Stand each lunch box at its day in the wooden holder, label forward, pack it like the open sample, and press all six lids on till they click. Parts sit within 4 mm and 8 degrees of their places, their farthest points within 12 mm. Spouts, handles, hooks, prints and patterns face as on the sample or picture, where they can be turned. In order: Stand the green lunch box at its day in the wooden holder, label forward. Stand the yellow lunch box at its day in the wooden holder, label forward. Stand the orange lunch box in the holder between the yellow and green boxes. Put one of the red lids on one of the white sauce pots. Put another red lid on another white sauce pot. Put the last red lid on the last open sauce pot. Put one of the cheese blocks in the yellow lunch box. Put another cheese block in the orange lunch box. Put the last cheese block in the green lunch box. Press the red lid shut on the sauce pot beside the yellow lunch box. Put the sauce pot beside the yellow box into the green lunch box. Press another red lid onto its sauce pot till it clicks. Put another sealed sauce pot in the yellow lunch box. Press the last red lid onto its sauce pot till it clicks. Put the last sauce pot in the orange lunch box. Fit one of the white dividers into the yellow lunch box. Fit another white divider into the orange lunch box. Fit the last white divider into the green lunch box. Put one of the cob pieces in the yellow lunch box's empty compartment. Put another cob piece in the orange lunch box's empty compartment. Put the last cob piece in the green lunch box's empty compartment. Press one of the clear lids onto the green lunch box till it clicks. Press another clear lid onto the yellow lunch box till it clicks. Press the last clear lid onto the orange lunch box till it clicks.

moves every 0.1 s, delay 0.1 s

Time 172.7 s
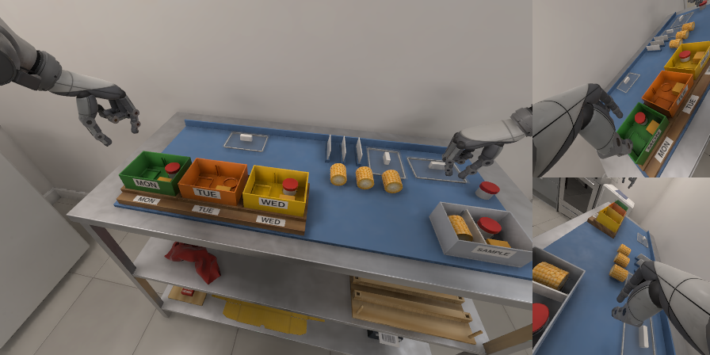C542 R625596362501600499408501539003t516536634i517565636m507547580r489544572e648555270 L418567362501600500442501419028t514480634i516418635m507453580r489456571e353522268 E500542

R549502501501509500500
R541503500501508500500
R532504499500506500500
R520506500500503499500
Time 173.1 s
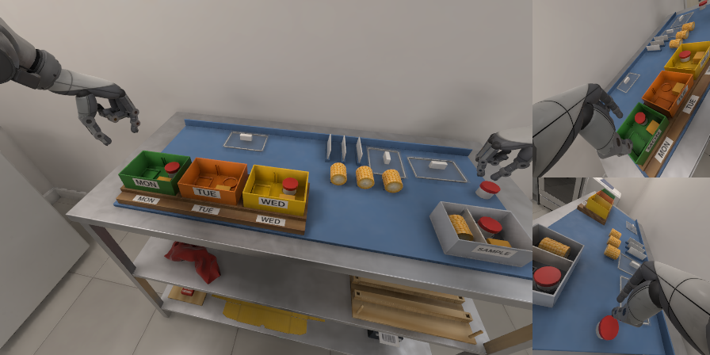C542 R646598362499600500414500550003t516536634i517565636m507547580r489544572e648554269 L418567362501600500442501419028t514480634i516418635m507453580r489456571e353522268 E500542

R510508500
R503505499
hold
hold
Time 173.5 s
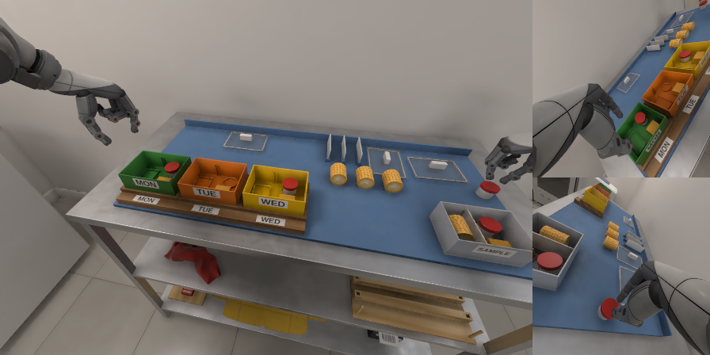C542 R653601362500600500415500553003t516536634i517565636m507547580r489544572e648556270 L418567362501600500442500419028t514480634i516418635m507453580r489456571e353522268 E500542

hold
hold
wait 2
R498498499
R497498499
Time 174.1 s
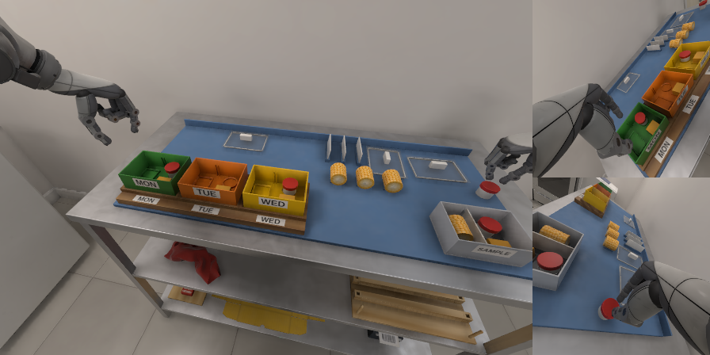C542 R653601362500600500415500553003t516536634i517565636m507547580r489544572e648555270 L418567362501600500442500419028t514480634i516418635m507453580r489456571e353522268 E500542

hold
hold
hold
R498502498500501500500
R497506498
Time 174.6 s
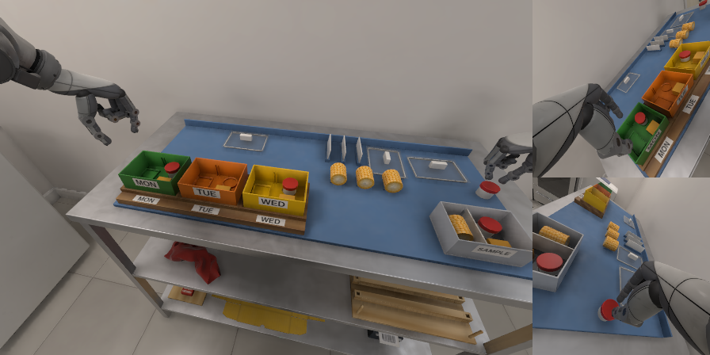C542 R652601362500600500415500553003t516536634i517565636m507547580r489544572e648555270 L418567362501600500442500419028t514480634i516418635m507453580r489456571e353522268 E500542

R498506498501501500500
R498505499
R499505498
R499505499
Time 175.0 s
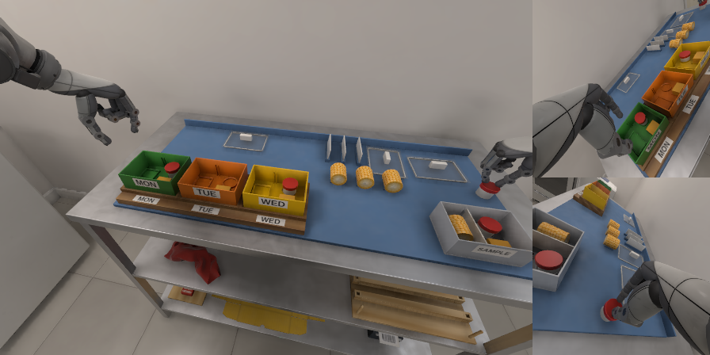C542 R651604362500600500416500554003t516536634i517565636m507547580r489544572e648556269 L418567362501600500442500419028t514480634i516418635m507453580r489456571e353522269 E500542

R500505499
R500507499
R500510499
R500512499
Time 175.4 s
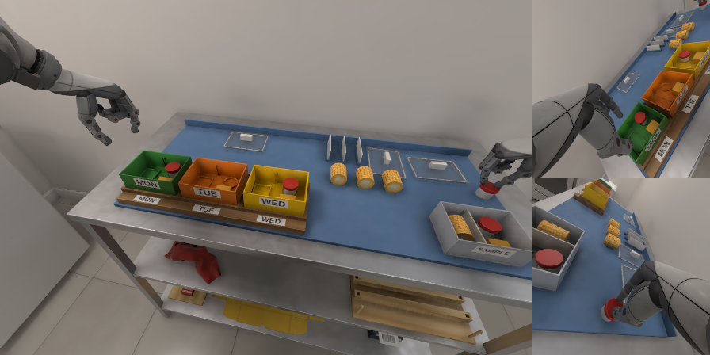C542 R652605362501600501416500554004t516536634i517566636m507547580r489544572e649557269 L418567362501600500442501419028t514480634i516418635m507453580r489456571e354522269 E500542

R500514499
R500516499t500499500i500499499
hold
R500516499
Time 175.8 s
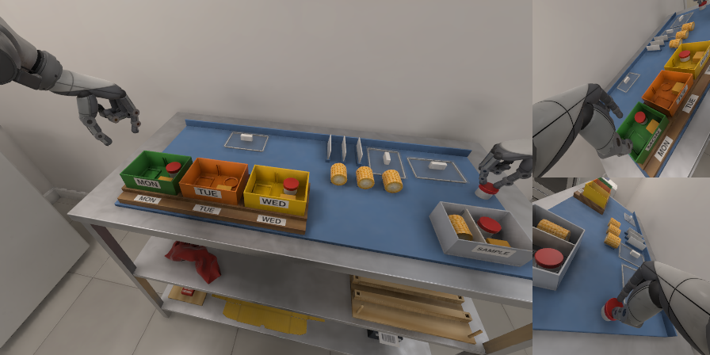C542 R652605363501600501416501554004t516536634i517566636m507547580r489544572e649558270 L418567362501600500442501419028t514480634i516418635m507453580r489456571e354522270 E500542

Ri501497499
Rt500505499i501493498m500500498r500500498
Rt500506499m500500497r500500497
Rt500506499m500500497r500500497
R501515499t500506499m500500498
R500510499t500506499m500500498r500501498
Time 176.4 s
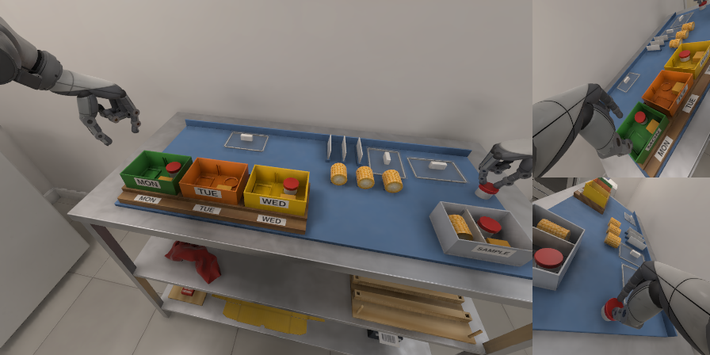C542 R652605363502600501416501554005t516536633i517566635m507548577r489544569e649558270 L418567362501600500442501419028t514480634i516418635m507453580r489456571e354522270 E500542

R500504499t500506499
R501499499t500506499m500499498
R501495499500500501500t500505499r500500499
R500494498500500500500t499496500i500502500m500499500r500499500
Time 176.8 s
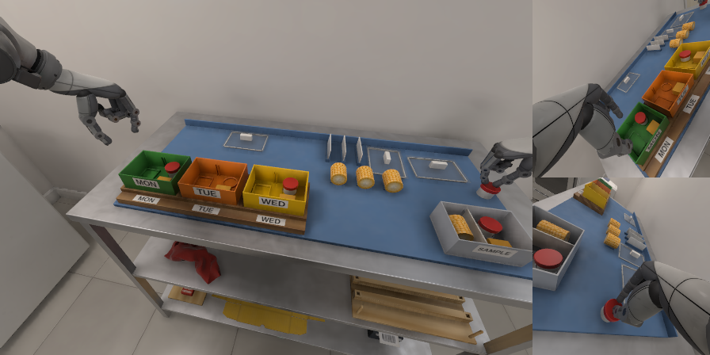C542 R651604362501600500416501554000t517540633i517561634m507547575r489545567e648557269 L418567362501600500442500419028t514480634i516418635m507453580r489456571e353522269 E500542

R499495498499500499500t497483501i499517502m500500502r500499503
R499497498499500498500t496477501i499524502m500501504r500499504
R499498499499500498500t497481501i499519501m500500502r500500504
R499499499499500498500m500500502r500500502
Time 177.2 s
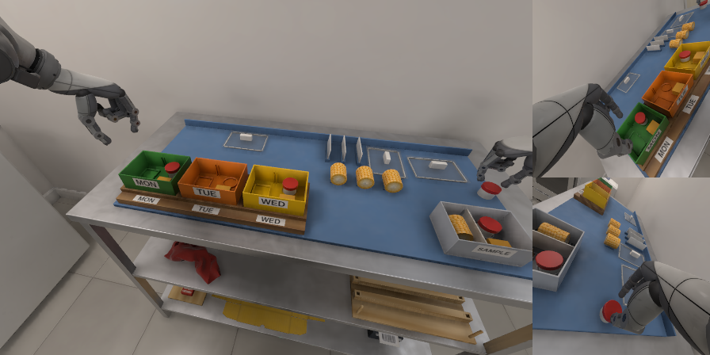C542 R652603362502600499416503554025t514522634i517580636m507547578r489543570e648556269 L418566362501600500442501419028t514480634i516418635m507453580r489456571e353522269 E500542

R499498499499500498500m500500502
R499498499t500499500
R499498499499500499500
R499499499499500498500
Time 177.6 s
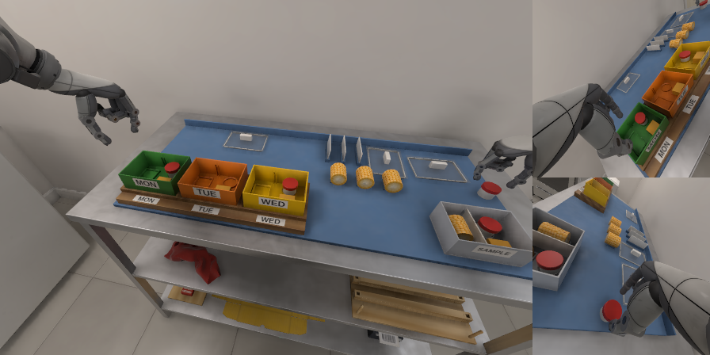C542 R652603362505600497416505554035t513515634i516586636m507547580r489543571e648556270 L418567362501600500442500419028t514480634i516418635m507453580r489456571e353522269 E500542

R499499499
R499499499499500499500
R499498499499500499500
hold
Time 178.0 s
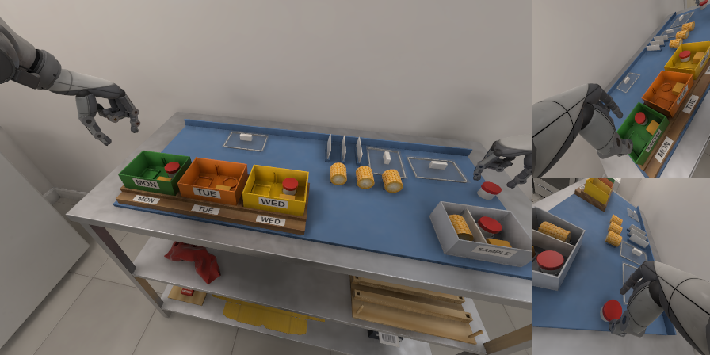C542 R652603362507600495416508554035t513515634i516586636m507547580r489543571e648556270 L418567362501600500442500419028t514480634i516418635m507453580r489456571e353522269 E500542

hold
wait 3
R502504497500500499500
R504508496
R503510497
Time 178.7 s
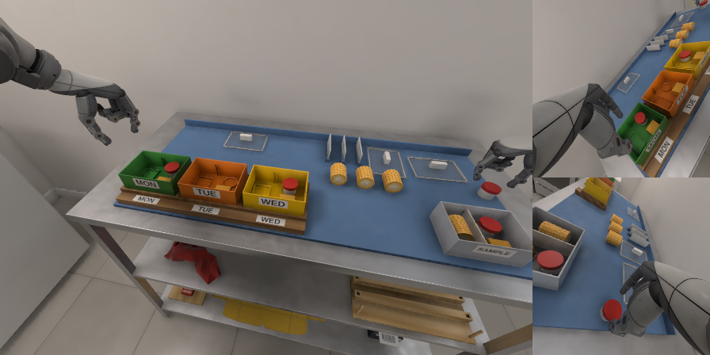C542 R652603362507600495416509554035t513515634i516586636m507547580r489543571e648556270 L418567362501600500442500419028t514480634i516418635m507453580r489456571e353522268 E500542

R501509499
R499507499e499500503
R499505499e499499503
Re499501503
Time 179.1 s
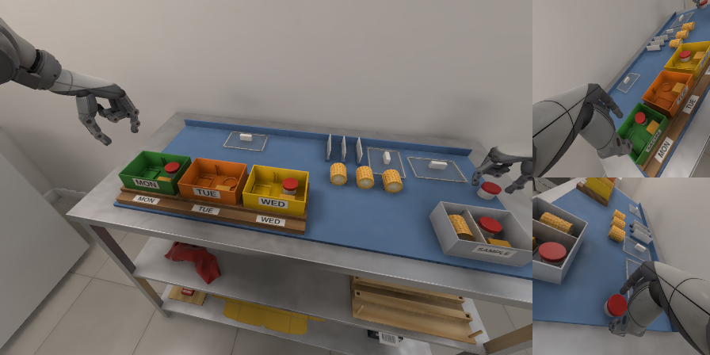C542 R653608361508600495416509553035t513515634i516586636m507547580r489543571e648557270 L418567362501600500442500419028t514480634i516418635m507453580r489456571e353522268 E500542

hold
Rt500502500i500498500
Rt501505500i500494500
Rt501508500i500491500
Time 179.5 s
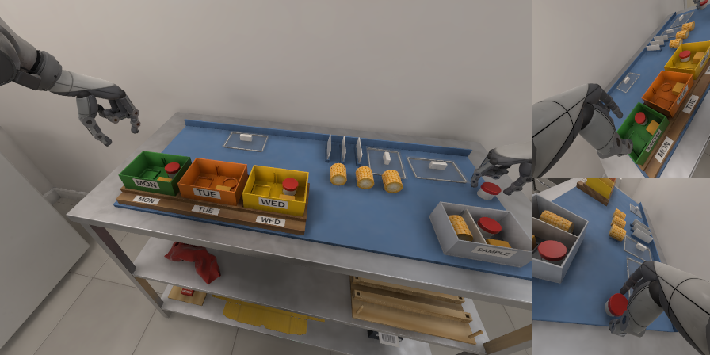C542 R653609361508600495416509554034t513516634i516585636m507547580r489543571e648557270 L418567362501600500442500419028t514480634i516418635m507453580r489456571e353522268 E500542

Rt502510500i500490500
Rt502509500
Rt500500499i500497499
Rt500503499i501492498m500500499r500500499
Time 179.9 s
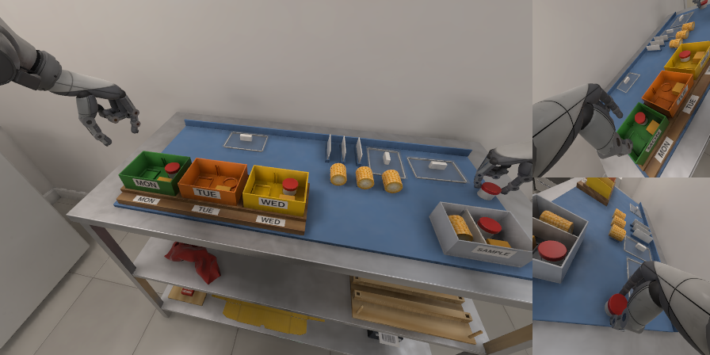C542 R653609361508600495416509554023t514523635i516578636m507547580r489543571e648557270 L418567362501600500442500419028t514480634i516418635m507453580r489456571e353522268 E500542

Rt500508498i501488497m500500496r500500497
Rt500512498i501489498
Rt501513498i501489498m500500497r500500497
Rt501513498m500500497r500500497
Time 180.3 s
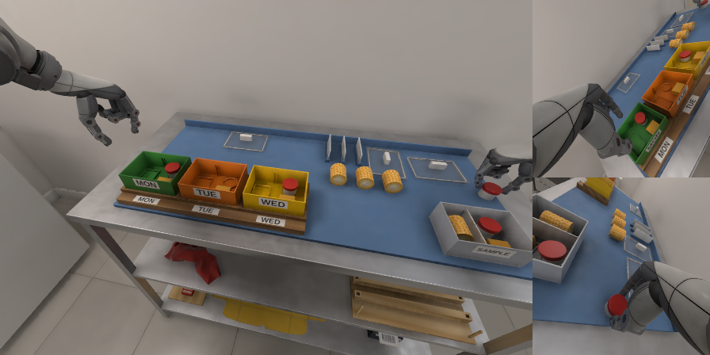C542 R653609361508600495416509554023t514522634i516575635m507547577r489543569e648557270 L418567362501600500442500419028t514480634i516418635m507453580r489456571e353522268 E500542

Rt501512498m500500497r500500497
Rt501512498m500500497r500500497
R499498499t501511498m500500497r500501497
R498491499t501511498m500500497r500501497
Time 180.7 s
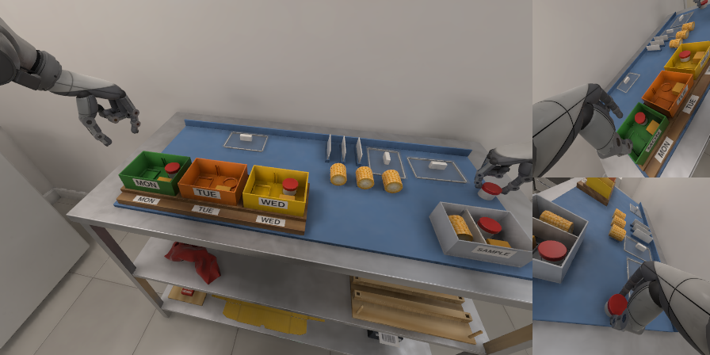C542 R653609361508600495416509554022t514523634i516576635m507547573r489543565e648557270 L418567362501600500442500419028t514480634i516418635m507453580r489456571e353522268 E500542

R497482498t501512498m500500497r500501497
R490471498t500511498m500500497
R481465499500499500500t500511498m500501498r500501498
R466471500500496500500t500511498m500501498
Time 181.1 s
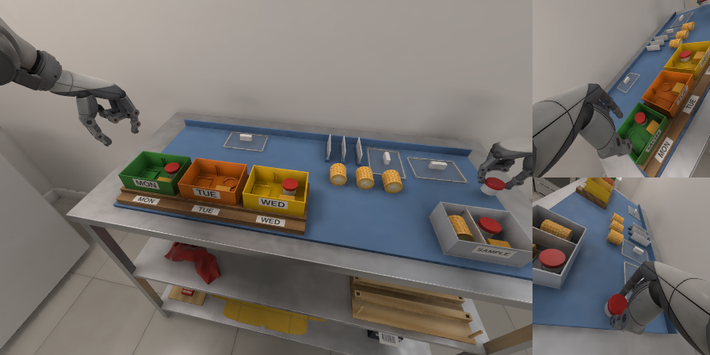C542 R651602361508600495416509554022t514523634i516576635m507547569r489545561e648554269 L418567362501600500442500419028t514480634i516418635m507453580r489456571e353522268 E500542

R452480500500492500500t500511498r500502499
R446489500500492500500t500511498
R445494501500493500500t500511498
R444496501500493501500t500511498e496502511
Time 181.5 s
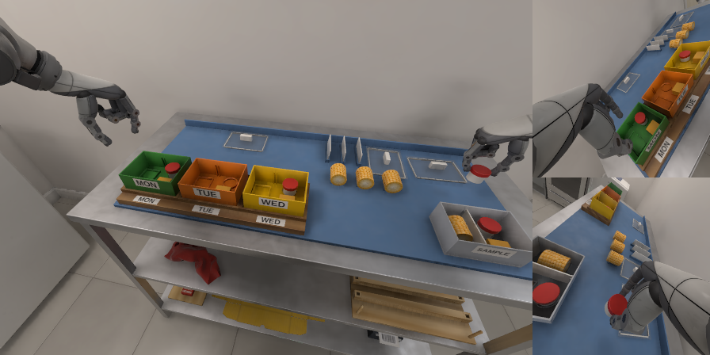C542 R633593362509600496412510546023t514523634i516576635m507548567r489547560e648552269 L418567362501600500442500419028t514480634i516418635m507453580r489456571e353522269 E500542

R443496500500492501500t500511498e494504515
R443495500500493501500t500511498
R444496500500493501500t500511498
R444495501500493501500t500511498
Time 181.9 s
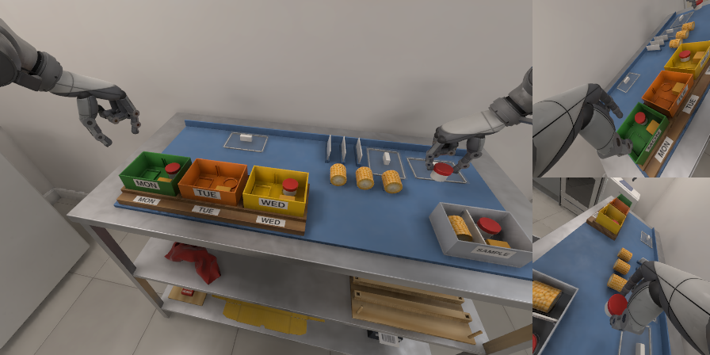C542 R609592362510599497407510536023t514523634i516576635m507548567r489547560e647553274 L418567362501600500442500419028t514480634i516418635m507453580r489456571e353522269 E500542

R444495501500493501500t500511498
R444496500500493501500t500511498
R444496500501493501500t500511498
R445495501501493501500t500511498
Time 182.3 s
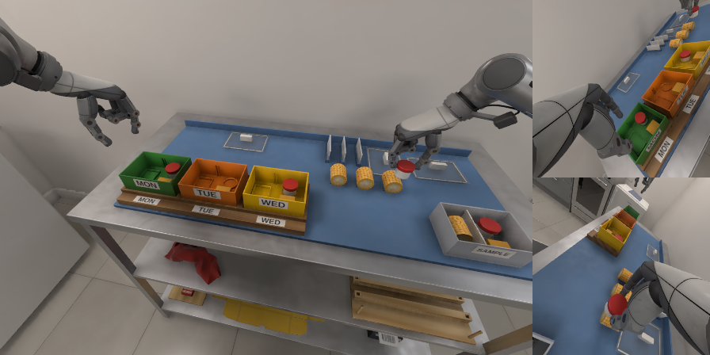C542 R584590363510600497404510526023t514523634i516576635m507548567r489547560e641558285 L418567362501600500442500419028t514480634i516418635m507453580r489456571e353522268 E500542

R445495500500493501500t500511498e478505531
R445496500500493500500t499511498
R445496500500493500500t499511498
R445496500500493501500t499511498
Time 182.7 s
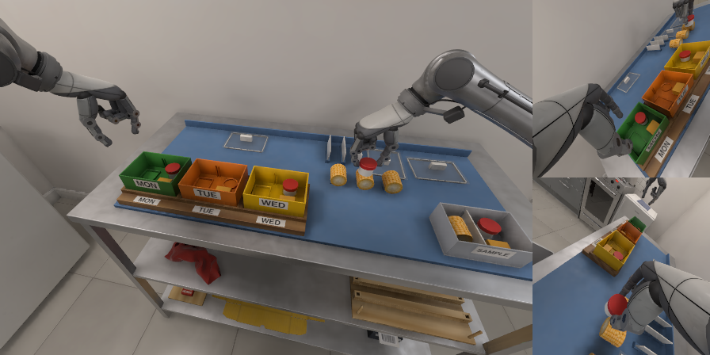C542 R560589364510600499402510515023t514523634i516576635m507548567r489547560e632560298 L418568362501600500442500419028t514480634i516418635m507453580r489456571e353522268 E500542

R445495500500493501500t499511498
R445495500501493501500t499511498
R445495501501493501500t499511498
R445495501501493501500t499511498
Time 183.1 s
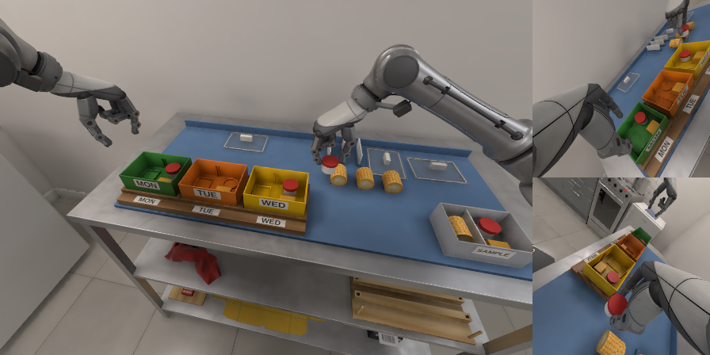C542 R536587365510600499401510505023t514523634i516576635m507548567r489547560e618562311 L418568362501600500442500419028t514480634i516418635m507453580r489456571e353522268 E500542

R446496500500493500500t499511498
R446496499500493500500t499511498i502488498
R446495500501493501500t499511498
R446496500501493501500t499512497i502488497
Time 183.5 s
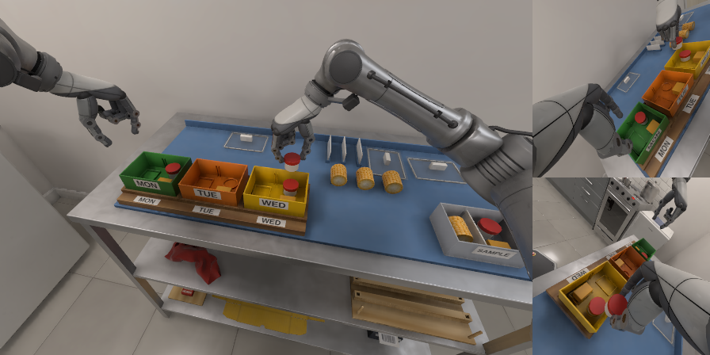C542 R512586365510599500401510494023t514523634i516576636m507548567r489547560e600561323 L418568362501600500442500419028t514480634i516418635m507453580r489456571e354522268 E500542

R446496500501493501500t499512498
R448496500500493501500t499512498e453492514
R451496501500494501500t499511498
R459499501501495501500t499512498
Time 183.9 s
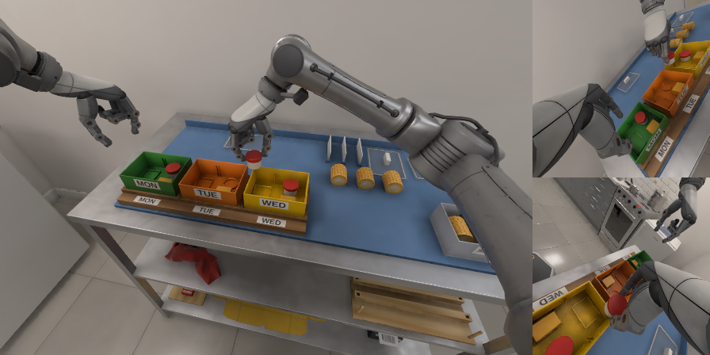C542 R488584366510600501402510483023t514522634i517575635m507548567r489547560e579559331 L418568362501600500442500419028t514480634i516418635m507453580r489456571e354522268 E500542

R469503500501496501500t499512498i501489498
R483509499501497501500t499512498
R493511499t499512498
R499507499t499512498
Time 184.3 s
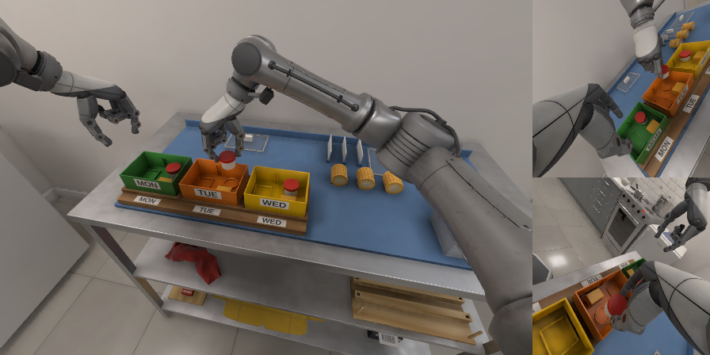C542 R474586366509600502403510477023t514523634i516575636m507548567r489547560e566558333 L419568362501600500442501419028t514480634i516418635m507453580r489456571e354522268 E500542

Rt499512497
Rt499512497
Rt499512498
Rt499511498
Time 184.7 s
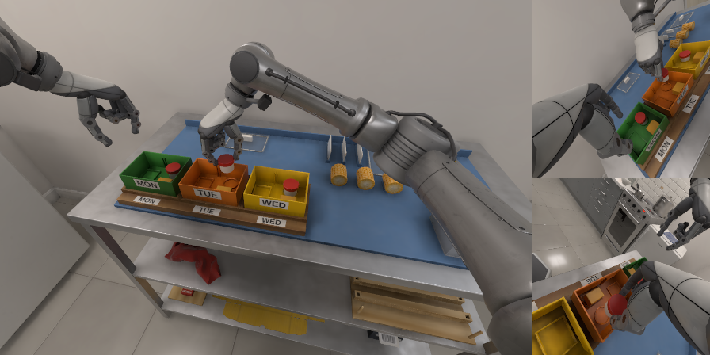C542 R473588366509600502403509477023t514523634i516576636m507548567r489547560e566559333 L419567362501600500442501419028t514480634i516418635m507453580r489456571e354522268 E500542

Rt499511498
Rt499512498
Rt499512498
Rt499511498
Rt499511498
R502499499t499511498
R503499499t499511498
Rt499511498
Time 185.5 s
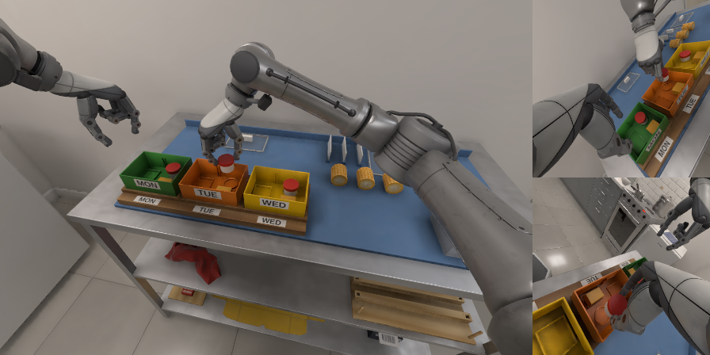C542 R473588367509600502403509477023t514523634i516575636m507548567r489547560e566559333 L419567362501600500442501419028t514480634i516418635m507453580r489456571e354522268 E500542

Rt499511498
Rt499511498
Rt499511498
R502502500t499511498
R502509502500501500500t499511498
R502515502t499511498
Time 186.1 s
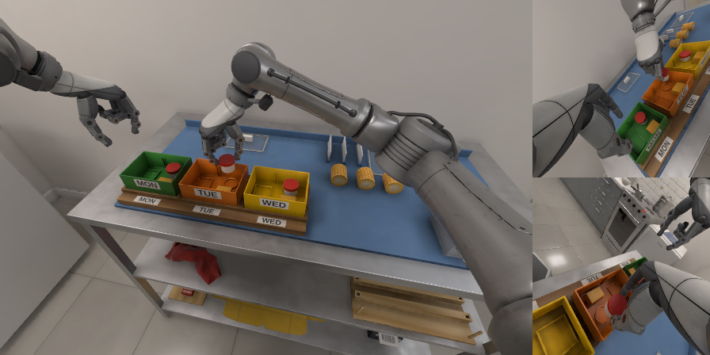C542 R474589367509600502403509477023t514523634i516575636m507548567r489547560e566560333 L419567362501600500442501419028t514480634i516418635m507453580r489456571e354522268 E500542

R502519501t499511498
R501519499t499511498
R501517498t499511498
R501514498t499511498
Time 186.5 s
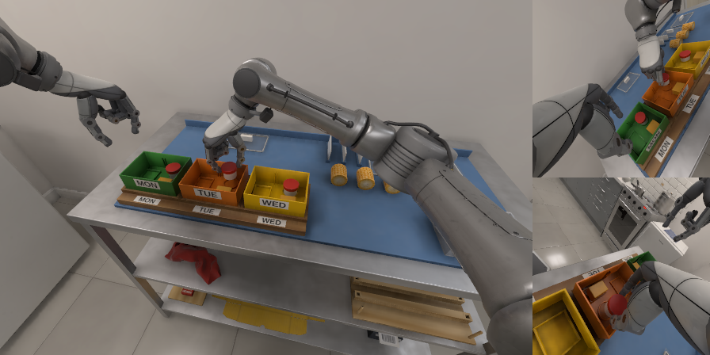C542 R474597368509600502403509478023t514523634i516575636m507548567r489547560e567564332 L419567362501600500442501419028t514480634i516418635m507453580r489456571e354522268 E500542

R501512499t499511498
R501509499t499511498
R501506499t499511498
R501503499t499511498
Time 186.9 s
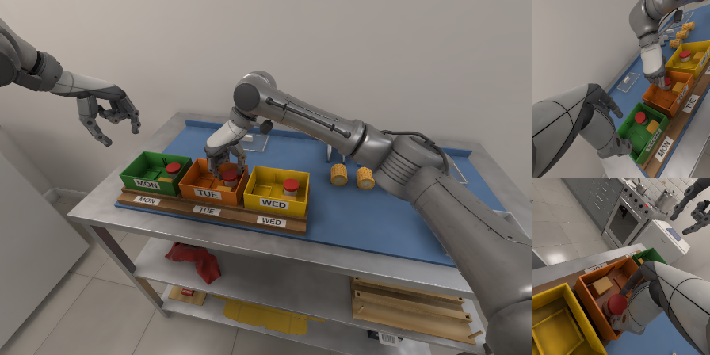C542 R474602368509600502403509478023t514523634i516575636m507548567r489547560e567568332 L419567362501600500442501419028t514480634i516418635m507453580r489456571e354522268 E500542

Rt499511498
Rt499511498
Rt499511498
Rt499511498
Rt499511498
Rt499511498
Rt499511498
Rt499511498
Rt499506499i501493499
Rt500501500i500499500
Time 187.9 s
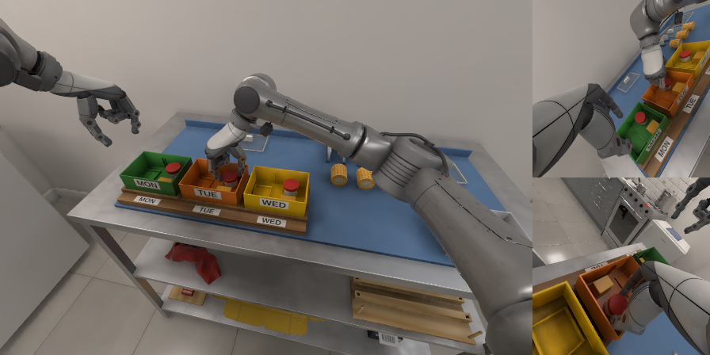C542 R474603368509600502403509478023t514523634i516576636m507548567r489547560e567568332 L419567362501600500442501419028t514480634i516418635m507453580r489456571e354522268 E500542

Rt500499500i500501500
hold
Rt500499500i500501500
Ri500501500
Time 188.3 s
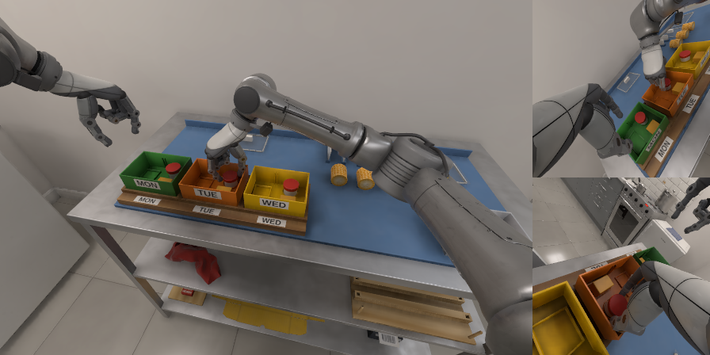C542 R474603368509600502403509478026t514521634i516578636m507548567r489547560e567568332 L419567362501600500442501419028t514480634i516418635m507453580r489456571e354522268 E500542

Rt499496500i500504500
hold
Rt499496500i500502500
Rt499496500
R502499499
Rt499495500
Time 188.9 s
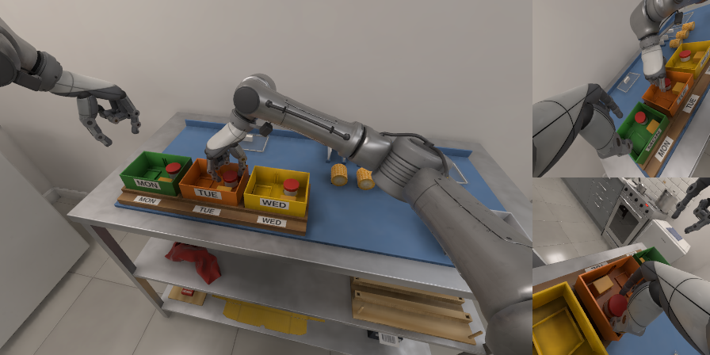C542 R474603368509600502403509478029t513519634i516581636m507548567r489547560e567568332 L419567362501600500442501419028t514480634i516418635m507453580r489456571e354522268 E500542

hold
hold
Rt499496499
R502496499
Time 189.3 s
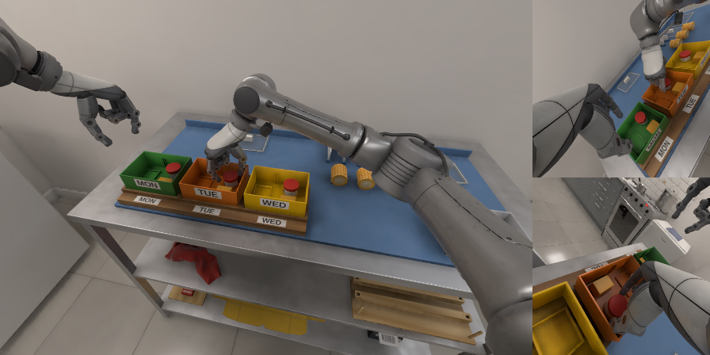C542 R474603367509600502403509478030t513518634i516581636m507548567r489547560e567568332 L419567362501600500442501419028t514480634i516418635m507453580r489456571e354522268 E500542

R502490499
R502481499t499496500
R501474499
R501473499t500501501i500502500m500499504r500499503
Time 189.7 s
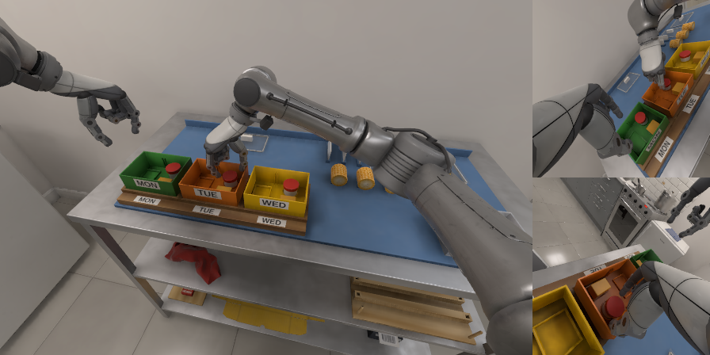C542 R474598368509600502403509478034t513515633i516581636m507548567r489547560e567566332 L419567362501600500442501419028t514480634i516418635m507453580r489456571e354522268 E500542

R501476499t501504501i500501500m500499506r500497506
R500483499t501505501m500500506r500497507
Rm500500507r500498507
R501497498m500500506
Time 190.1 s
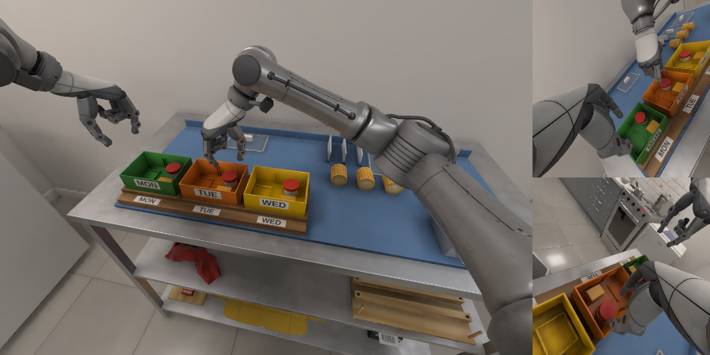C542 R474590368509600502403509478030t513519634i516582636m507548574r489544567e566561333 L419567362501600500442501419028t514480634i516418635m507453580r489456571e354522268 E500542

Rm500500505r500500503
R501499499
Rt500499500i500501500
Rt499493501i502509501m499500512
Rt497483501i505520501m498512535
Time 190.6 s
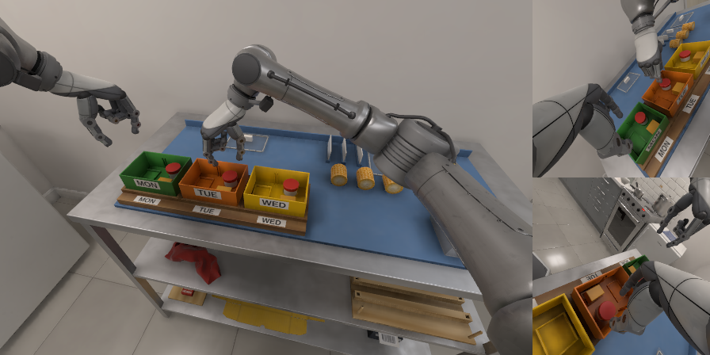C542 R474589368509600502403509478029t513519634i516582636m507547580r489543571e566560333 L419567362501600500442501419028t514480634i516418635m507453580r489456571e354522268 E500542

Rt496476499i506524499m499543550
Rt497479497i507519498m501557538
Rm502550516
Ri503504499m501526503
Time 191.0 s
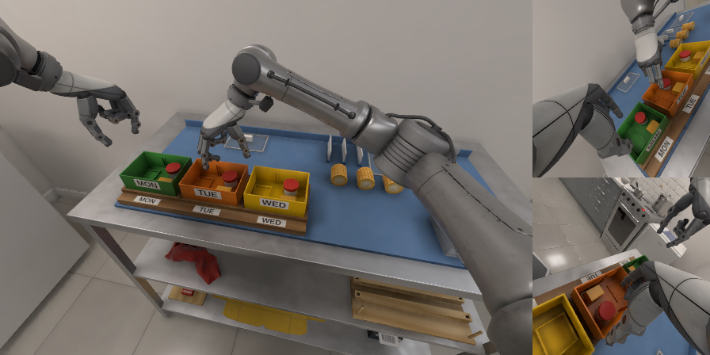C542 R474590368509600502403509478086t510495634i523609636m506586633r489543571e566560333 L419567362501600500442501419028t514480634i516418635m507453580r489456571e354522268 E500542

Rm500510500
Rt500499500
R504498500500501500500t501507501i500499500m500495500
R509497503t502511501i500496500m500491500
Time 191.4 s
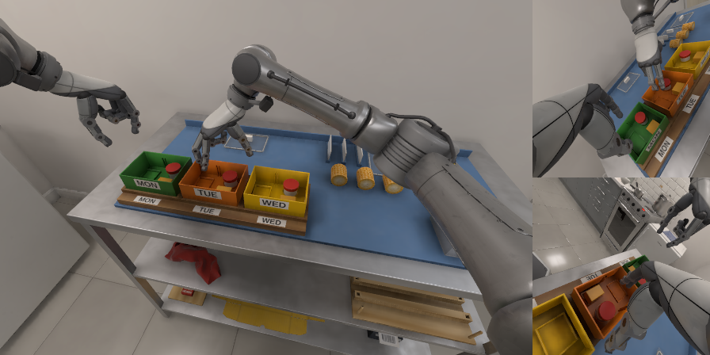C542 R474590368509600502403509478103t509490633i526610636m507612635r489543571e566560333 L419567362501600500442501419028t514480634i516418635m507453580r489456571e354522268 E500542

R514497506500502501500t502513501i500493500m500489500e510497499
R519498509500503502500t502511500i500495498m500490500
R524500512500504501500t502510500i500497498m500490500
R527502514499504501500t502510500i500496499m500489500
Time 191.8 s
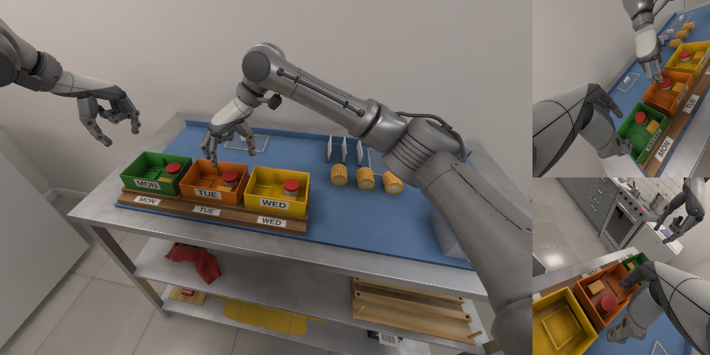C542 R479589370508600502402508481079t511504634i525600637m507600635r489543571e571560333 L419568362501600500442501419028t514480634i516418635m507453580r489456571e354522268 E500542

R530503516499504502500t502510500i500493500m500489500
R533504517500505502500t502511500i500491500m500489500
R535503517500505501500t502509500i500490500m500490500
R535503518500505501500t501509500i500490500m500490500
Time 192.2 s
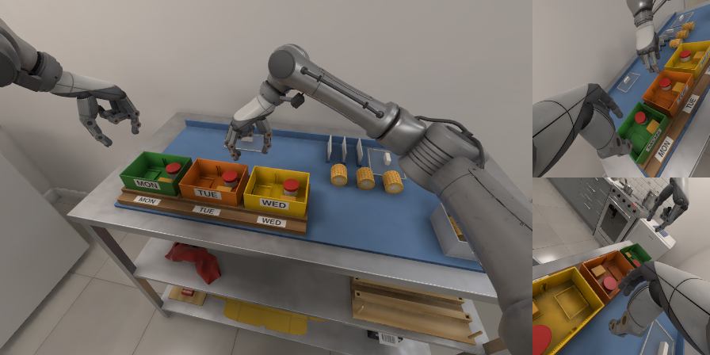C542 R492591377505600500401505487056t513517634i525593636m507586635r489543571e579562331 L418568362501600500442501419028t514480634i516418635m507453580r489456571e354522268 E500542

R534504518500505502500t501508500i500489500m500490500
R534504518500505502500t501508500i500489500m500489500
R535504518500505501500t501507501i500489500m500495500
R535503517500505501500t500502500m500496500
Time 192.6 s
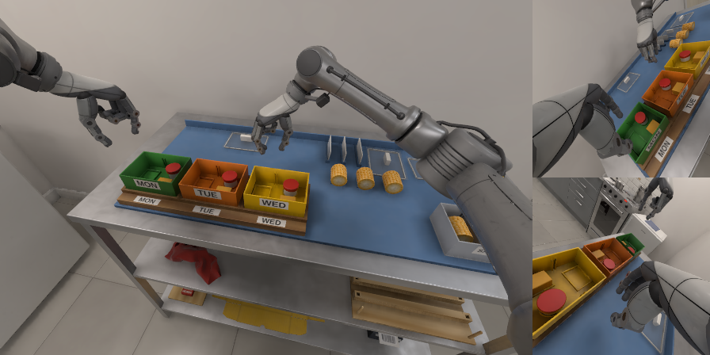C542 R506593386503600500400503495031t515528634i525579636m507573636r489543571e587564328 L418568362501600500442501419028t514480634i516418635m507453580r489456571e354522268 E500542

R535503517501505501500t500502500i500495500
R534503518501505501500t500502499i500498499m500498499
R534503518500505502500t501511497i500495499m500495498r500500499
R534504518500505502500t500499500i501500500m500499500r500500501e508496497
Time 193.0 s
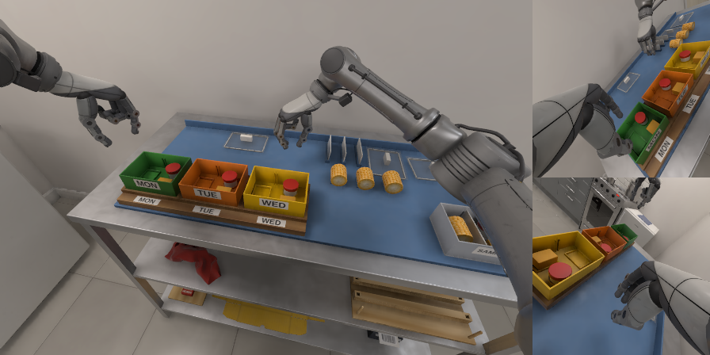C542 R521594394501600500400501502021t515532634i525571635m507569635r489543571e593564326 L418568362501600500442501419028t514480634i516418635m507453580r489456571e353522268 E500542

R535504517501506501500t500507498i500496499m500496499r500500499e507496499
R534503517501506501500t499495502i500500501m500503501r500500501e504498499
R533503517501505502500
R533503517501504501500
